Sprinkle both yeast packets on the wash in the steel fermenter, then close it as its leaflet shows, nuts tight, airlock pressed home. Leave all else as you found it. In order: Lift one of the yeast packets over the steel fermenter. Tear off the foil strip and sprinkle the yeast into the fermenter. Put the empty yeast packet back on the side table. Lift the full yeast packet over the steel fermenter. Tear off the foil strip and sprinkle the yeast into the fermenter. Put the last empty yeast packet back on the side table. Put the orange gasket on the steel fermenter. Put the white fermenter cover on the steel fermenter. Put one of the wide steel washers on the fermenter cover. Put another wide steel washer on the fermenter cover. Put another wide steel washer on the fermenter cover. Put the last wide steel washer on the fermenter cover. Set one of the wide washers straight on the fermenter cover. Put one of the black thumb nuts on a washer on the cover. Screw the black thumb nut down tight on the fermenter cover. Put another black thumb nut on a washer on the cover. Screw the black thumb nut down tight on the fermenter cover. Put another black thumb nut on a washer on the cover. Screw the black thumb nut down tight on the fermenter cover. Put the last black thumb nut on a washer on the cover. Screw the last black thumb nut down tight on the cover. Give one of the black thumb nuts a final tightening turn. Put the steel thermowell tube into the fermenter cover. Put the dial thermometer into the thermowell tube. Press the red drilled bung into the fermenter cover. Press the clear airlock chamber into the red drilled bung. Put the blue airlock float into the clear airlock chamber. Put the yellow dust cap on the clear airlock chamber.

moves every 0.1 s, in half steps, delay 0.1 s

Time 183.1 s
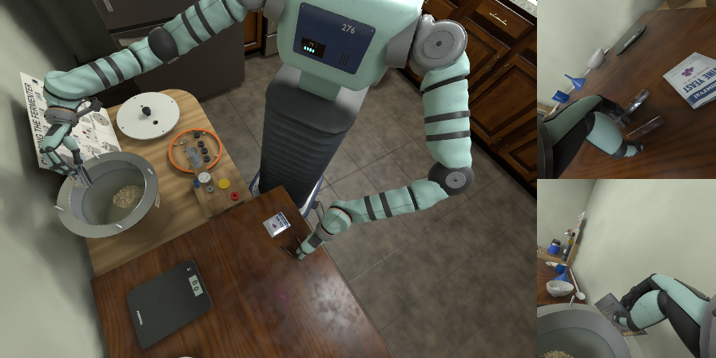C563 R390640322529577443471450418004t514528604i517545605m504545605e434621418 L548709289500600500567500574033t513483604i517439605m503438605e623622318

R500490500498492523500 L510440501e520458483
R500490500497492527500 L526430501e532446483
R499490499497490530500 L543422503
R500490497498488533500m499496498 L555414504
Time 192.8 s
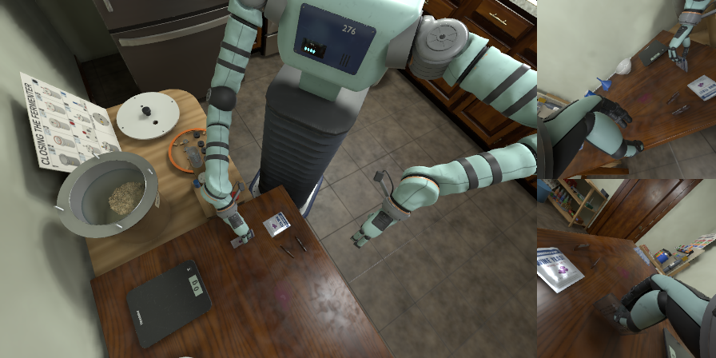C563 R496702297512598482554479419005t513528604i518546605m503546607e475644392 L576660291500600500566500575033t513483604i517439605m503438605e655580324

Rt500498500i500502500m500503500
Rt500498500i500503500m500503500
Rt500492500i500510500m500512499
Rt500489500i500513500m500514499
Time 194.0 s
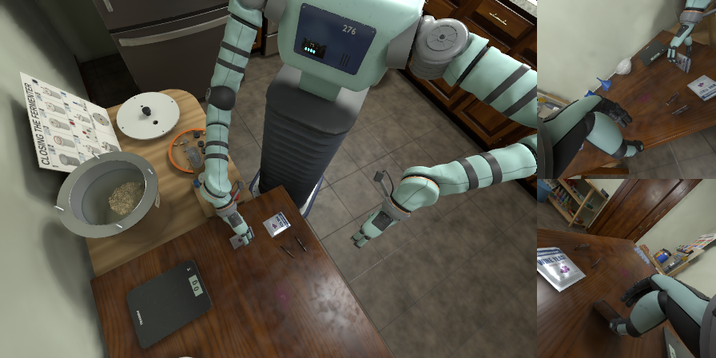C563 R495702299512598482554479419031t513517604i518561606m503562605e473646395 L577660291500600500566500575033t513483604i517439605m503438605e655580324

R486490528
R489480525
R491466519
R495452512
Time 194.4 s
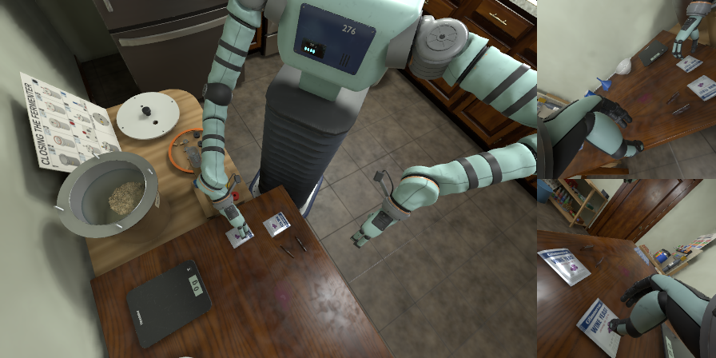C563 R492699304512598482554479419032t513517604i518561606m503562605e469647401 L576660291500600500566500575033t513483604i517439605m503438605e655580324

R497450506
R497458503
R499472501
hold
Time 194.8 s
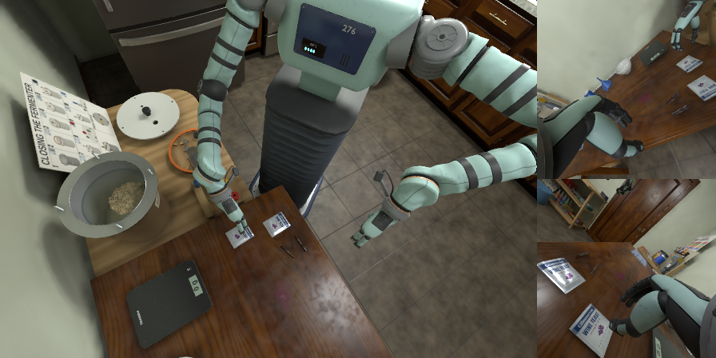C563 R492690305512598482554479419032t513517604i518561606m503562605e466647402 L576660291500600500566500575033t513483604i517439605m503438605e655580324

hold
hold
hold
R495488517501504499500t500502500i500496500m500497500
R492478536503510500500i500497500m500499500
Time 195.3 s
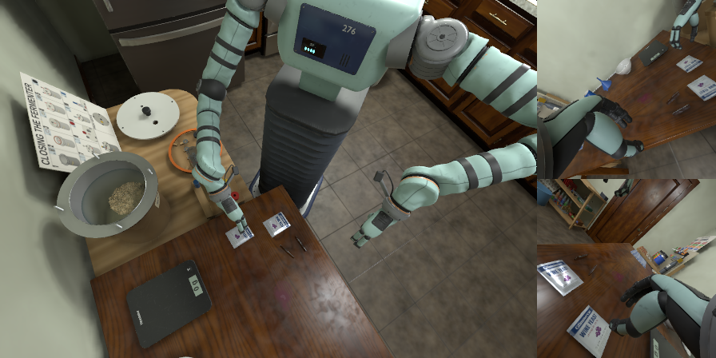C563 R492689305512598482554479419032t513517604i518561606m503562605e466646402 L576660291500600500566500575033t513483604i517439605m503438605e655580324

R487468556504516501500t500507499i500494499m500497499
R483460570506522503500t499500500i500498500m500499500
R479452583506526503500t500504499i500496499m500498499
R478452593509528502500t500500501i500501500m500499500e489514581
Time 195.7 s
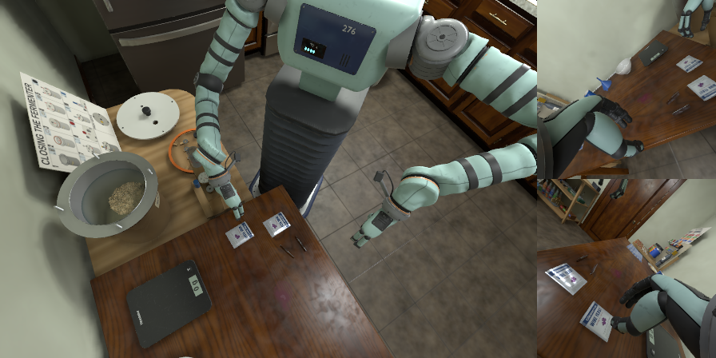C563 R489683315509598484544482412024t513521604i518556605m503559605e461649414 L576660291500600500566500575033t513483604i517439605m503438605e655580324

R477460598509530502500t500503500i500499500
R474472601509534502500t501507499i500496499m500498500
R470490602507536501500t500499500i500502500m500499500
R469506604507536501500
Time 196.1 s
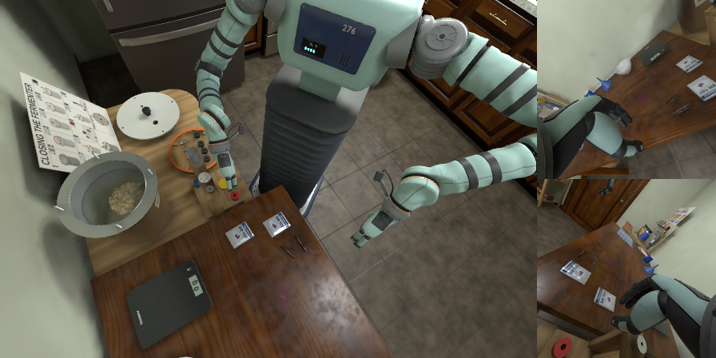C563 R483674339504599488519488403018t513525604i518554605m503558605e461652439 L576660291500600500566500575033t513483604i517439605m503438605e655580324

R469524601507536501500e535506604
R468538598506534500500e547502604
R468546595506534500500
R467548594506536500500
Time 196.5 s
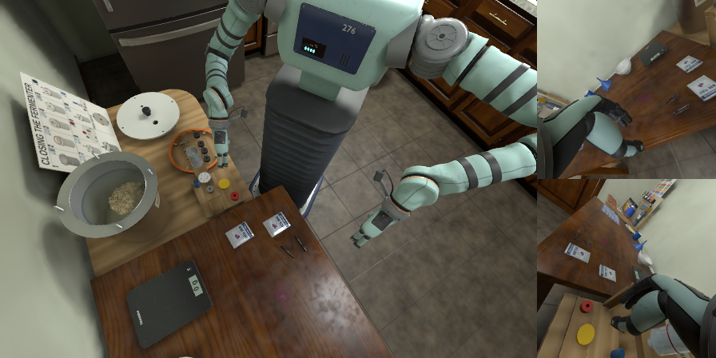C563 R476681361501600492493492401023t513522604i518558605m503557605e470652462 L576660291500600500566500575033t513483604i517439605m503438605e655580324

R468548592504536498500
R468550592504534498500
R468550592506534500500
R468550592506534500500
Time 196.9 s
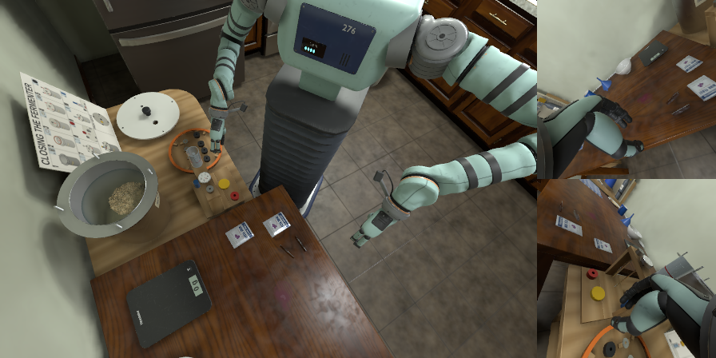C563 R469690378501600494470495405023t513521604i518558605m503557605e479648477 L576660291500600500566500575033t513483604i517439605m503438605e655580324

R468548592506534500500
R469546591506534500500
R472542582504532501500
R475538569504526501500
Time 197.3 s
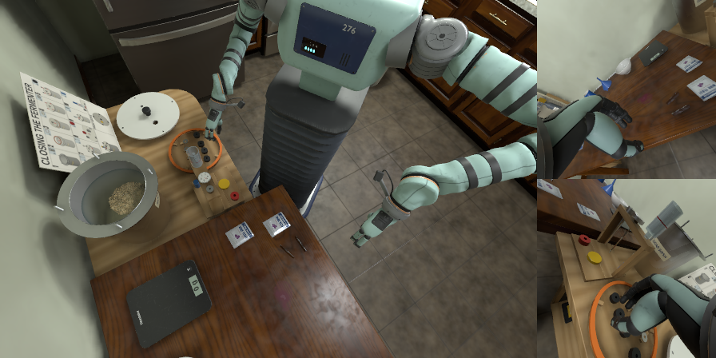C563 R462701398501600498446499416023t513521604i518558605m503557605e491642489 L576660291500600500566500575033t513483604i517439605m503438605e655580324

R481528551503520500500
R488516535503514500500
R494506519
hold
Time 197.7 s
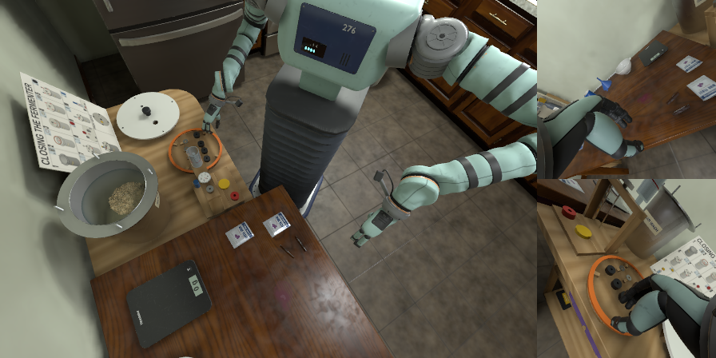C563 R458708410501600500434500425024t513521604i518558605m503557605e499640493 L576660291500600500566500575033t513483604i517439605m503438605e655580324

hold
hold
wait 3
R500500497
hold
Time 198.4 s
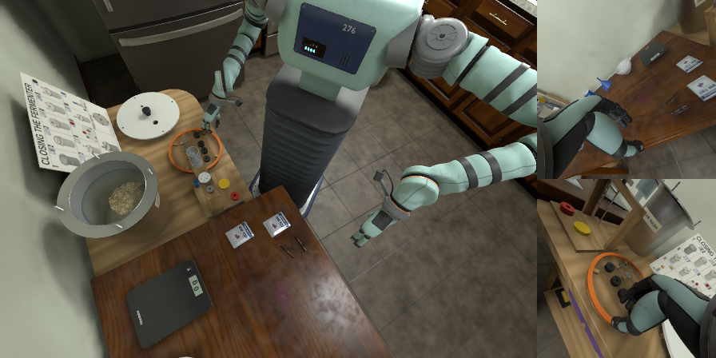C563 R458708411501600500433501426024t513521604i518558605m503557605e499640493 L576660291500600500566500575033t513483604i517439605m503438605e655580324

hold
hold
R499510501
R500524503
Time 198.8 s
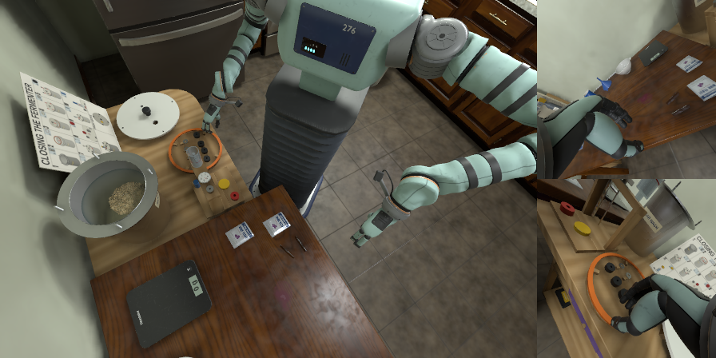C563 R458709411501600500433501426024t513521604i518558605m503557605e499640492 L576660291500600500566500575033t513483604i517439605m503438605e655580324

R500530503499500501500
R499532504
R500528503
R501524501
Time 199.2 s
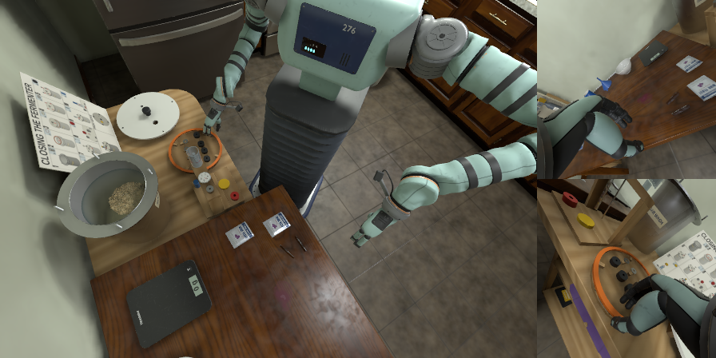C563 R458716411500600500433500426024t513521604i518558605m503557605e500642491 L576660291500600500566500575033t513483604i517439605m503438605e655580324

R500522500
R500518500
R499508501
hold
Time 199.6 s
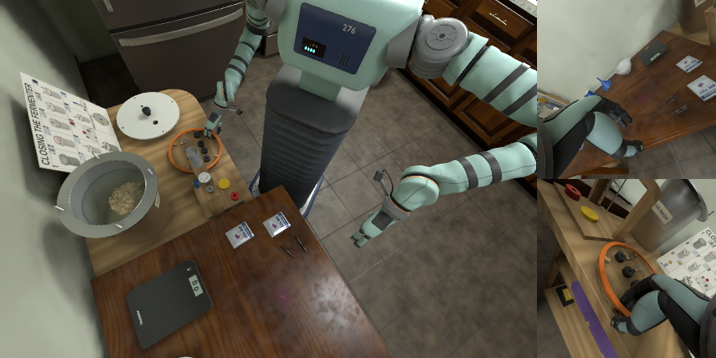C563 R458721411500600500433500426024t513521604i518558605m503557605e500644489 L576660291500600500566500575033t513483604i517439605m503438605e655580324

R499498501
hold
Rt500502500i500498500m500498500
R500498500t500505500i500496500m500496500
hold
Rt500504500i500496500m500496500
Rt500504500i500496500m500496500
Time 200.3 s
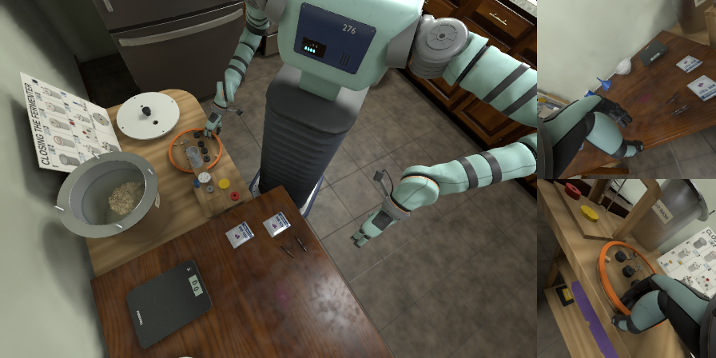C563 R458721411500600500433500426017t513525604i518555605m503554605e500644489 L576660291500600500566500575033t513483604i517439605m503438605e655580324

Rt500504500i500496500m500496500
Rt500504500i500496500m500496500
Rt500504500i500496500m500496500
Rt500504500i500496500m500496500
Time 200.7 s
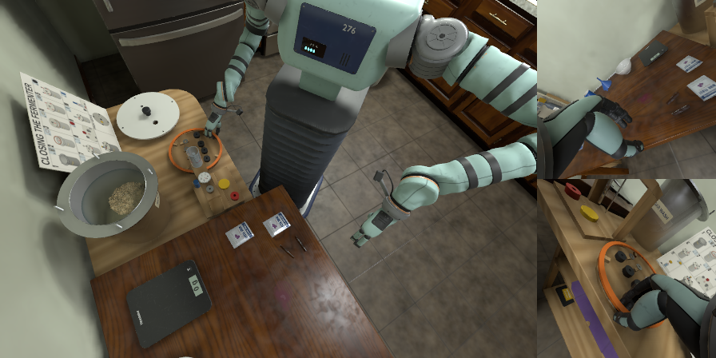C563 R458721411500600500433500426008t513529604i518550605m503550605e500644489 L576660291500600500566500575033t513483604i517439605m503438605e655580324

Rt500499500i500495500m500501500
Rt500501500i500497500m500499500
Rt500507498i500497499m500498499
Rt501513495i500495497m500496498
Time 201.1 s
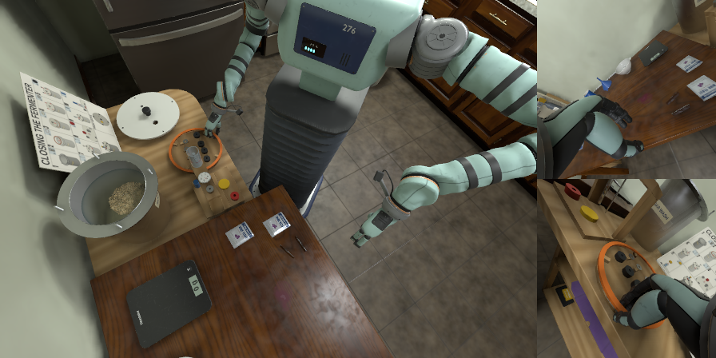C563 R458721411500600500433500426006t513529605i518547606m503549605e500644489 L576660291500600500566500575033t513483604i517439605m503438605e655580324

Rt501516494i499493496m500495498
Rt501513495i499492497
hold
Ri500494498
Rt500492503i501503501m500498502
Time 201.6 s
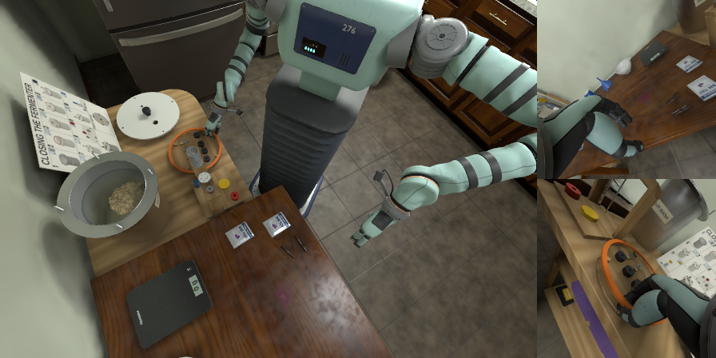C563 R458721411500600500433500426000t512538602i517545605m503544604e500644489 L576660291500600500566500575033t513483604i517439605m503438605e655580324

hold
R500496500t500496502i500501501m500502501
R499488499t501506499i499495499m500500499
R496480499t501513496i499491497m500498498
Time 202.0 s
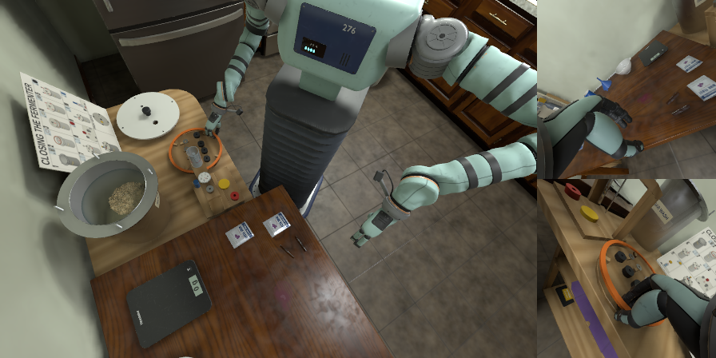C563 R458720411500600500433500426001t512532605i518547606m503544605e500644489 L576660291500600500566500575033t513483604i517439605m503438605e655580324

R493468499t501514495i499490496m500496498
R490458499499502501500t501511495
R482448500496502502500m501497499
R473438497493500505500
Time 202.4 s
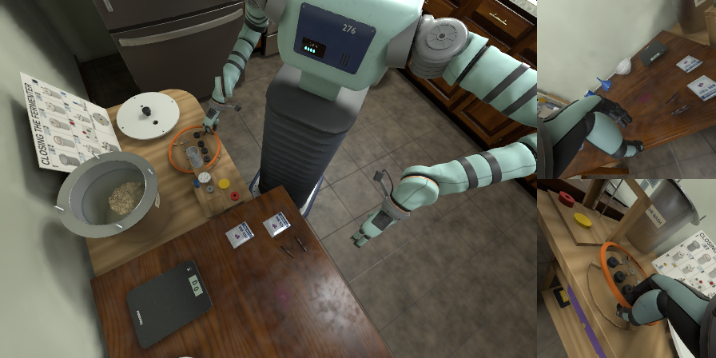C563 R455711411499600498433498426000t512537603i517544605m503542604e499641492 L576660291500600500566500575033t513483604i517439605m503438605e655580324

R468430493493500507500
R461426489492500509500
R455424481486504512500
R448424474482510517500
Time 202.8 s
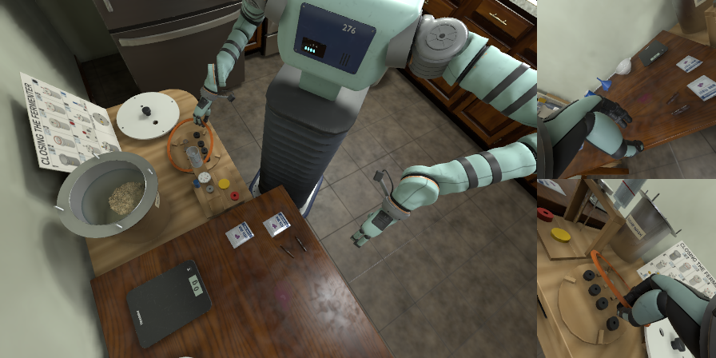C563 R447695408492599491432488427000t512537603i517544605m504542604e495638494 L576660291500600500566500575033t513483604i517439605m503438605e655580324

R446430468481512518500
R447436460480512519500
R445444453480512522500
R445450448479512524500e502540450
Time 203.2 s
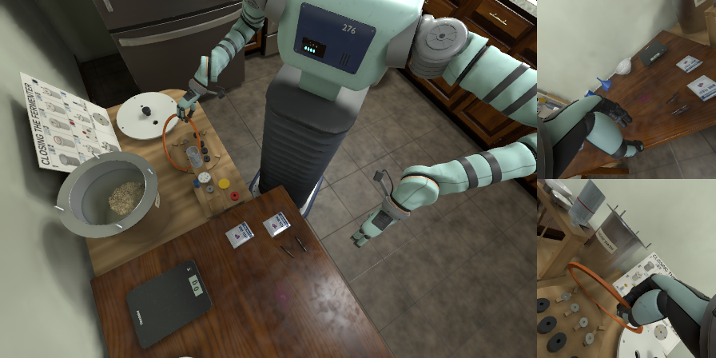C563 R436683400479596480429471436000t512537603i517544605m504542604e495642491 L576660291500600500566500575033t513483604i517439605m503438605e655580324

R445458445481512524500
R446468446483510522500
R451476450487510518500
R456484453491508513500
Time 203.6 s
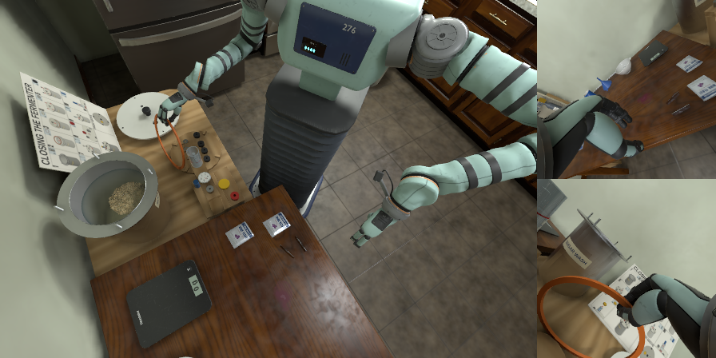C563 R423675388462587470431451447000t512538603i517544605m504542604e494651478 L576660291500600500566500575033t513483604i517439605m503438605e655580324

R465490461493506510500
R471492469495506506500
R479494476496506504500
R485496484497504506500
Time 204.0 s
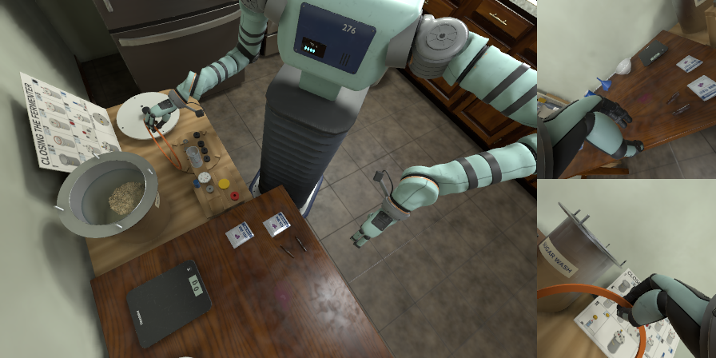C563 R416673379455583468431445452000t512537603i517544605m504542604e492656467 L576660291500600500566500575033t513483604i517439605m503438605e655580324

R491494492
R499490499499500501500
R500482503
R499472501500498500500
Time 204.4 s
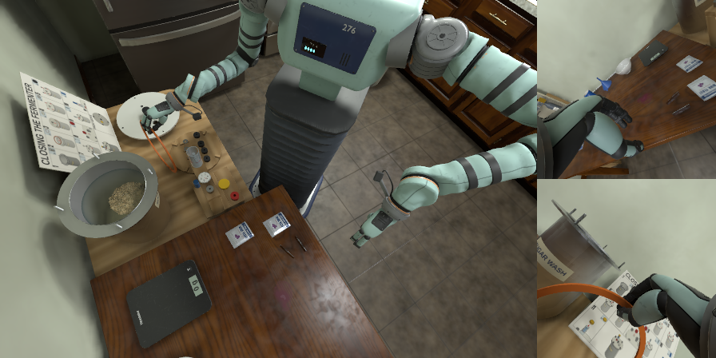C563 R414671377453582468432443454000t512537603i517544605m504542604e492658463 L576660291500600500566500575033t513483604i517439605m503438605e655580324

R497460500500494500500
R499448499500492500500
R497436497500488500500e446480524
R494424495500484500500e429470528
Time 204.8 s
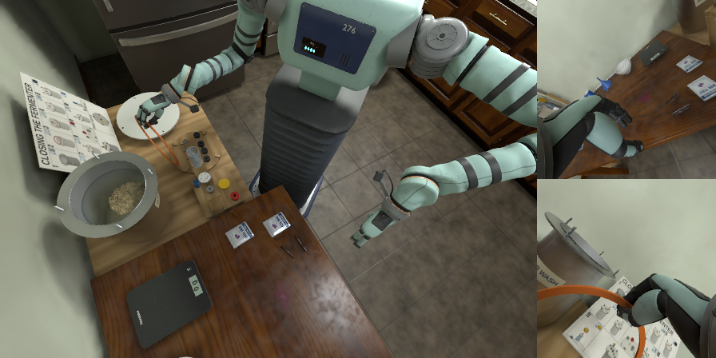C563 R414660377455582465435443449000t512537603i517544605m504542604e483655467 L576660291500600500566500575033t513483604i517439605m503438605e655580324

R493412493499480499500e419460527
R492404490499478499500e412452523
R491398486499478501500e406442518
R489396482499476501500e406434509
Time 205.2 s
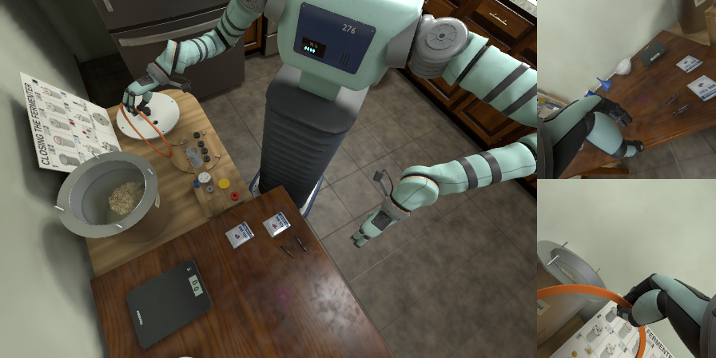C563 R412640374461582458444443440000t512537603i517544605m504542604e464645471 L576660291500600500566500575033t513483604i517439605m503438605e655580324

R489396477500478500500e409428499
R489398471500480500500
R488402465499484501500
R488408457497488500500
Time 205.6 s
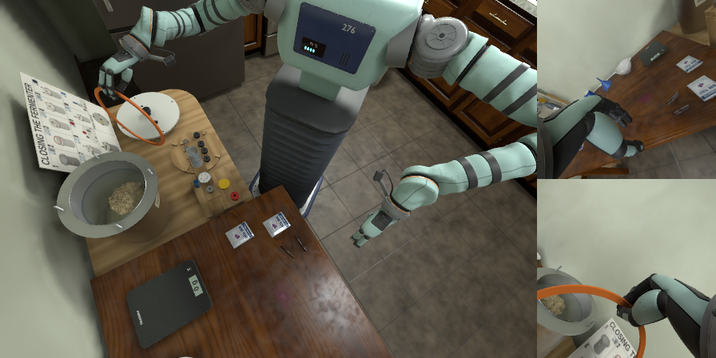C563 R409619367468582453454443432000t512537603i517544605m504542604e445629469 L576660291500600500566500575033t513483604i517439605m503438605e655580324

R486418447499490499500
R485426438500494500500
R485438430499496501500
R483450423
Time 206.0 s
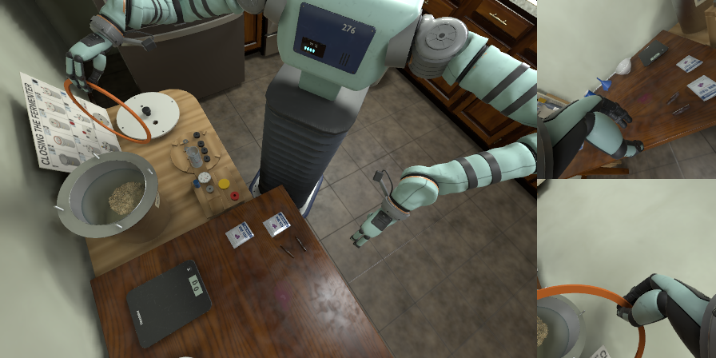C563 R406604355470582452457443430000t512537603i517544605m504542604e435618460 L576660291500600500566500575033t513483604i517439605m503438605e655580324

R483462415497498500500
R481472410
R481484405500498500500e490496397
R480492399500496500500
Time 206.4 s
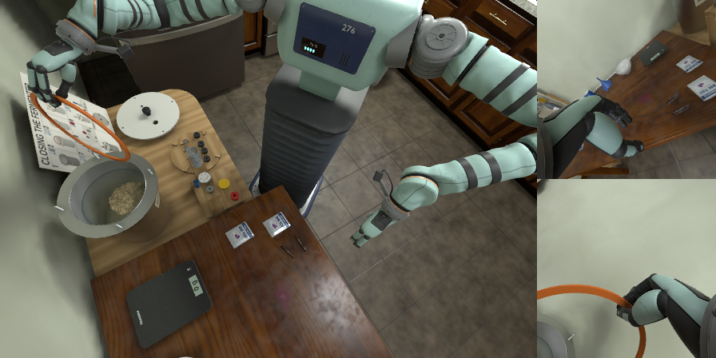C563 R401597334471582451458443429000t512537603i517544605m504542604e428611436 L576660291500600500566500575033t513483604i517439605m503438605e655580324

R482498398
R480500399
R482506403497498503500
R487510410
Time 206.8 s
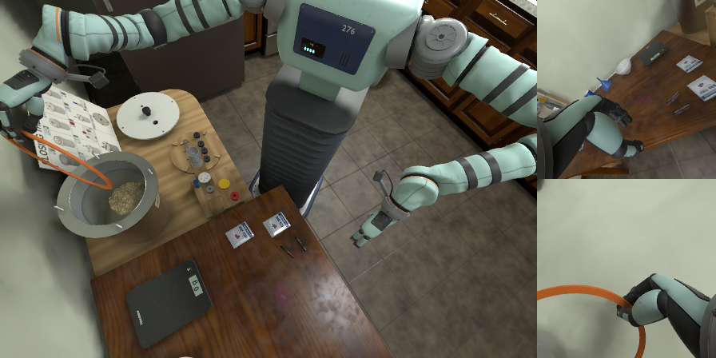C563 R396597314472582451459443429000t512537603i517544605m504542604e429610419 L576660291500600500566500575033t513483604i517439605m503438605e655580324

R489518420499498501500
R489522431
R491526444
R495528455
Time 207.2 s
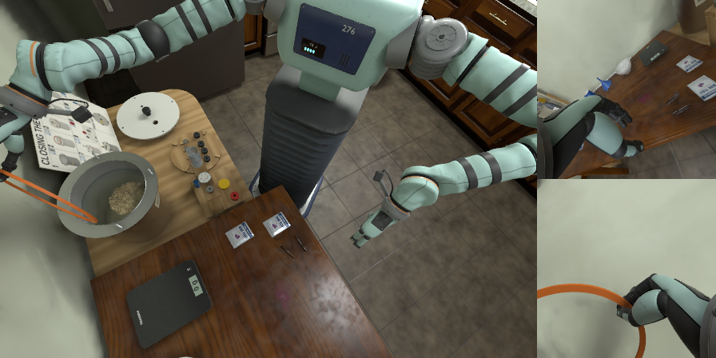C563 R393601297473582450460443429000t512537603i517544605m504542604e433607403 L576660291500600500566500575033t513483604i517439605m503438605e655580324

R497528468
R499526480
R501522490
R501518496
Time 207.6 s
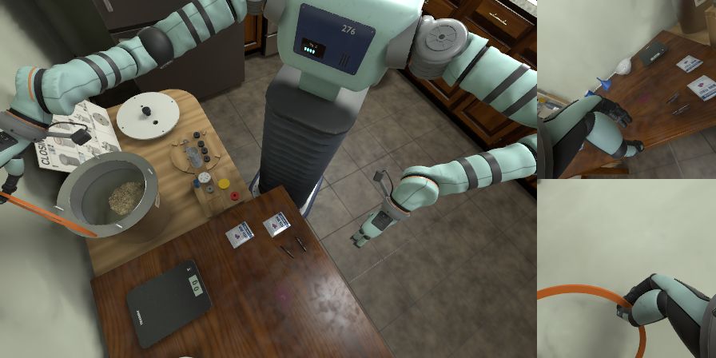C563 R392607291472582450460443429000t512537603i517544605m504542604e436607396 L576660291500600500566500575033t513483604i517439605m503438605e655580324

R503512500
R501506501
hold
hold
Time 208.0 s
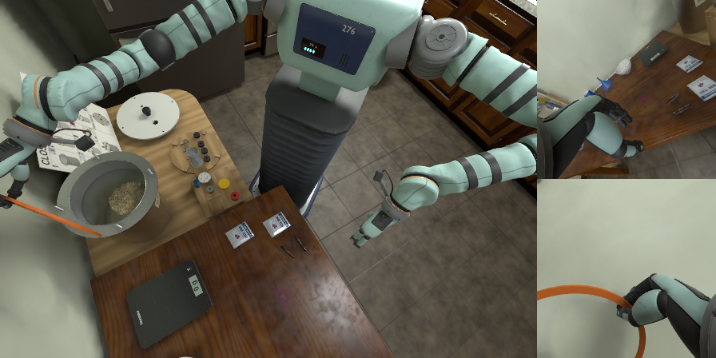C563 R392610290472582450460442429000t512537603i517544605m504542604e437608395 L576660291500600500566500575033t513483604i517439605m503438605e655580324

hold
hold
R502496504
R503496505
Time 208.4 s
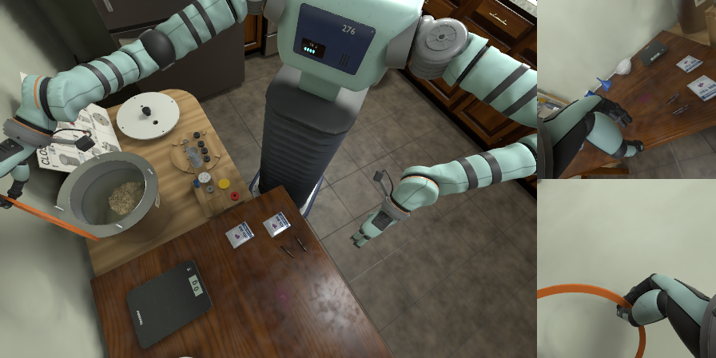C563 R392610290472582450460442429000t512537603i517544605m504542604e437608395 L576660291500600500566500575033t513483604i517439605m503438605e655580324

R503496505
hold
hold
R503506508
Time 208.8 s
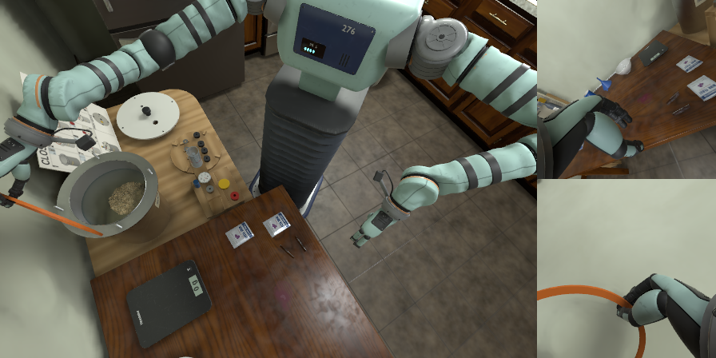C563 R392610290472582450460442429000t512537603i517544605m504542604e437608396 L576660291500600500566500575033t513483604i517439605m503438605e655580324

R505514512500498500500
R505514521504496498500
R507508531508494497500
R511504542508494497500
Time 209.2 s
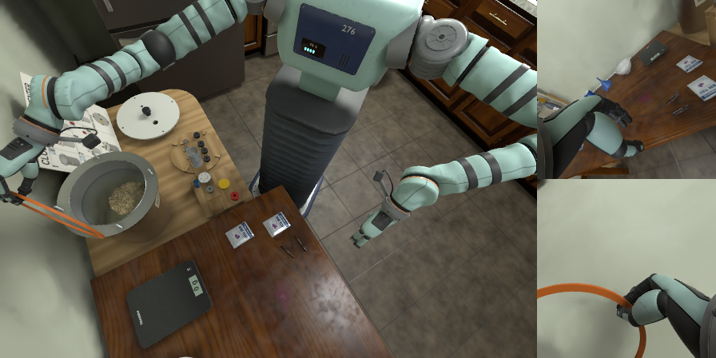C563 R393613293474583451461444427000t512537603i517544605m504542604e436610398 L576660291500600500566500575033t513483604i517439605m503438605e655580324

R513504549507494495500
R513506555508492494500
R514510559511492494500
R518516567518492492500
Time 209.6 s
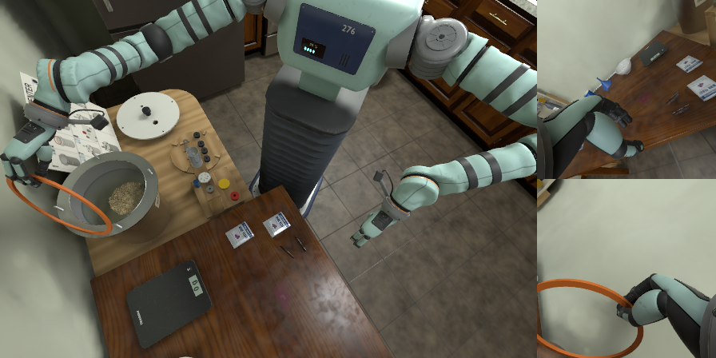C563 R396615306480587456463451421000t512537603i517544605m504542604e432612411 L576660291500600500566500575033t513483604i517439605m503438605e655580324

R520524574522490490500
R520530577526488489500
R520536577528488487500
R519544571526488489500
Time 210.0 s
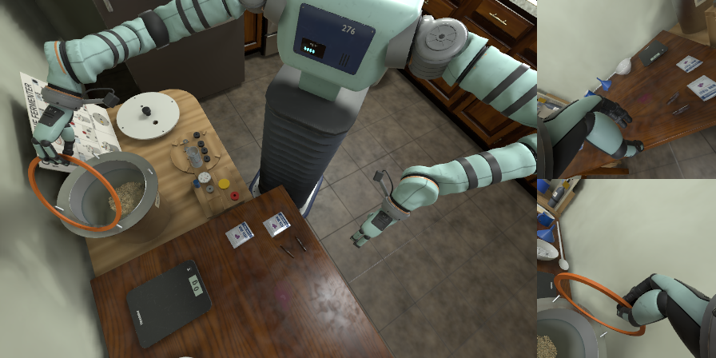C563 R401623322489595471467470411000t512537603i517544605m504542604e428611424 L576660291500600500566500575033t513483604i517439605m503438605e655580324

R518550564525490490500
R514556559524490492500
R514560553522490493500
R512562543519492493500
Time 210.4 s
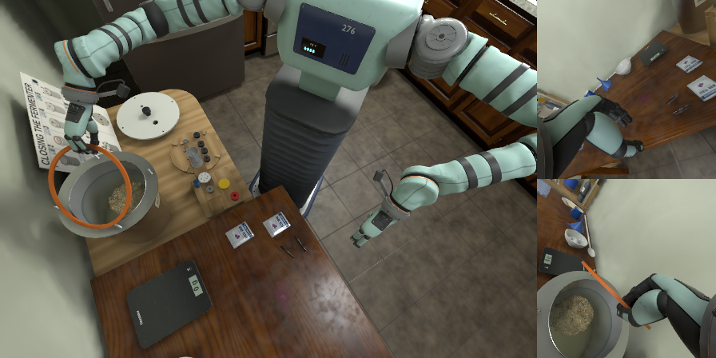C563 R404634334496599486472485405000t512537603i517544605m504542604e427611431 L576660291500600500566500575033t513483604i517439605m503438605e655580324

R509562535515496495500
R509558526511498497500
R507552519508500497500
R504546514507500498500
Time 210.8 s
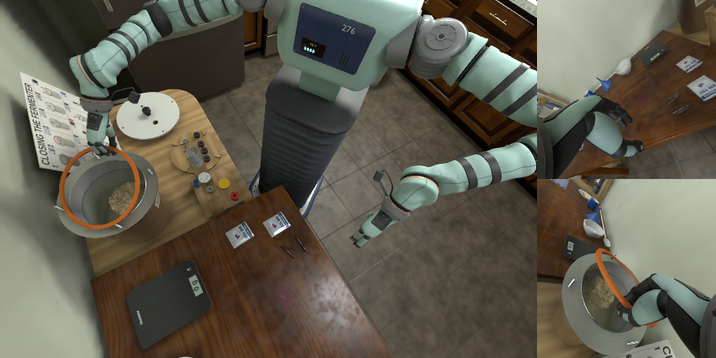C563 R406649342500600497475497403000t512537603i517544605m504542604e429614436 L576660291500600500566500575033t513483604i517439605m503438605e655580324

R503540511507500498500
R503532508
R503522505
R502510504
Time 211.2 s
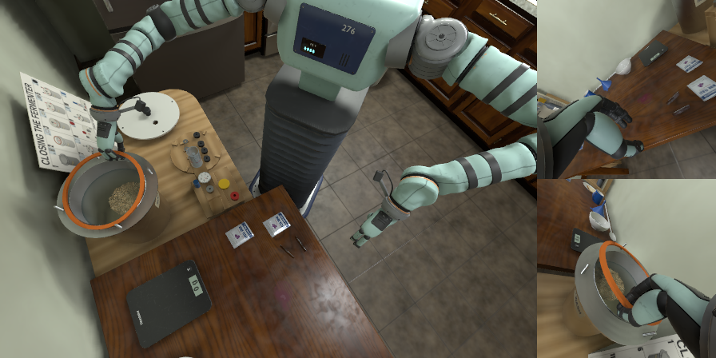C563 R406657343501600500475500403000t512537603i517544605m504542604e430617436 L576660291500600500566500575033t513483604i517439605m503438605e655580324

hold
hold
hold
hold
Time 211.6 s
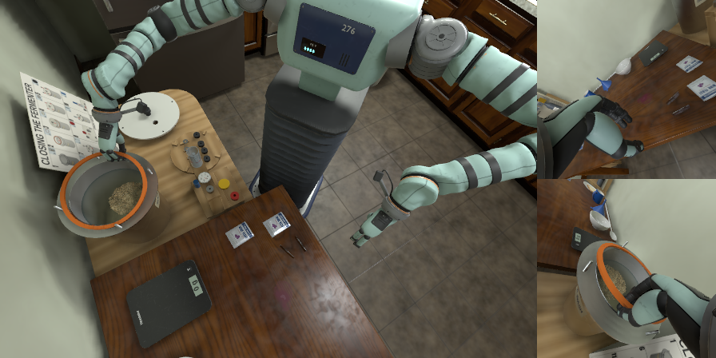C563 R406658343501600500475500403000t512537603i517544605m504542604e430617437 L576660291500600500566500575033t513483604i517439605m503438605e655580324

hold
hold
R501496499
hold
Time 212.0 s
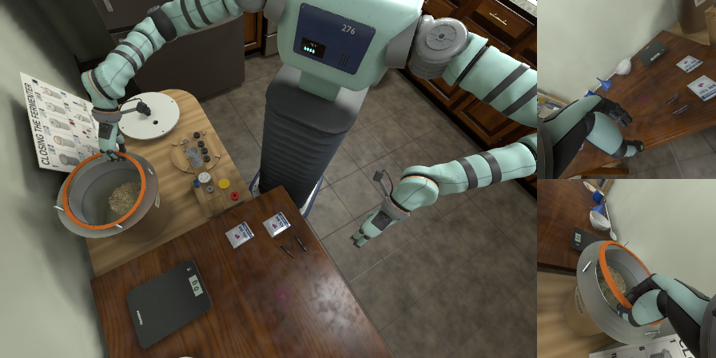C563 R406658343501600500475500403000t512537603i517544605m504542604e430617437 L576660291500600500566500575033t513483604i517439605m503438605e655580324

hold
hold
R500500508
R501502511
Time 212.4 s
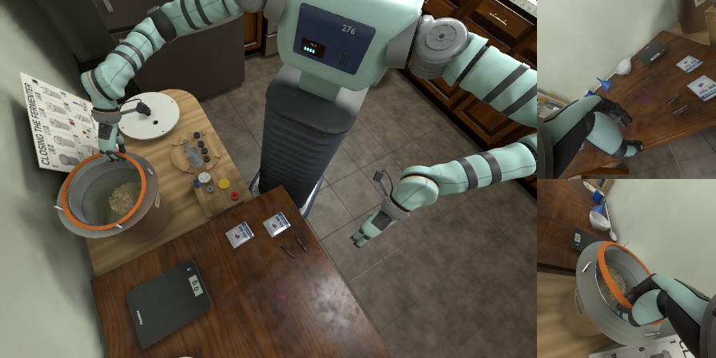C563 R406658343501600500475500403000t512538603i517544605m504542604e430617436 L576660291500600500566500575033t513483604i517439605m503438605e655580324

R502502510
R502502507
R502504504
R501506501
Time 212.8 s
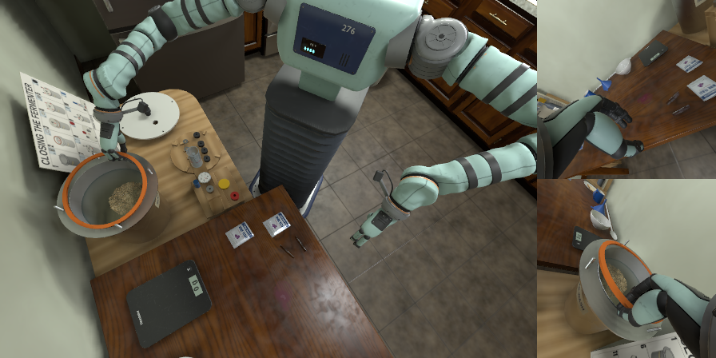C563 R406659345501600500475500403000t512538603i517544605m504542604e430618438 L576660291500600500566500575033t513483604i517439605m503438605e655580324

hold
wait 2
Rt502506498i500495498m500500499
Rt501494501i501505500m499509501
Rt501481502i501517501m499519501
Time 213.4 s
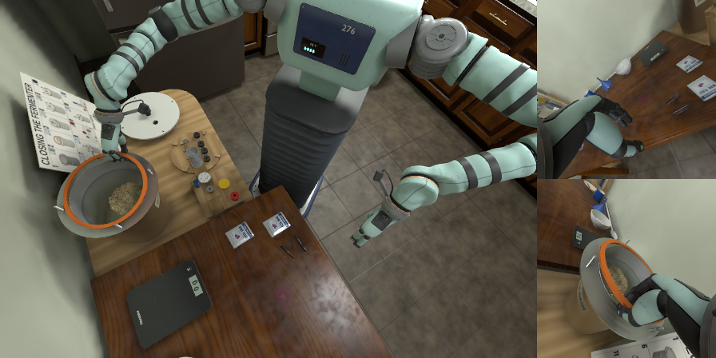C563 R406660345501600500475500403000t512538603i517544605m504542604e430618438 L576660291500600500566500575033t513483604i517439605m503438605e655580324

Rt500477502i500520501m500516501
Rt500482501m500514500
Ri500507500
hold
